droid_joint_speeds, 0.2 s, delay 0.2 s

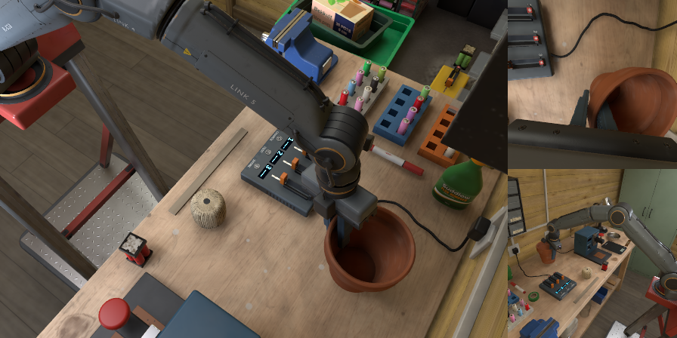R joints -9 48 70 -5 52 -66, 804 103 96, 19 -4 -98, 96 -21 20, 16. Torso joints 672. Camera 869 -256 877, -31 43 -85, 82 57 -2

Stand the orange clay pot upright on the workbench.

[0.02, 0.25, -0.36, 0.00, 0.14, -0.06, 1.00, 0.000]
